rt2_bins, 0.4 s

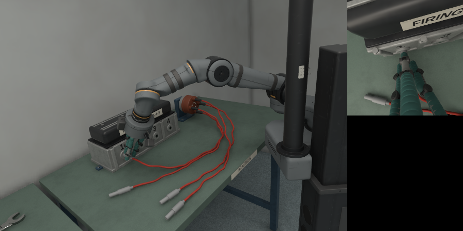R 113 712 62, 27 43 -86, 96 -23 18, 21. Base. Camera -711 443 544, 92 9 -38, 4 -99 -13

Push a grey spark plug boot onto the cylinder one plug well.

0 128 128 128 128 128 128 192 128 128 128
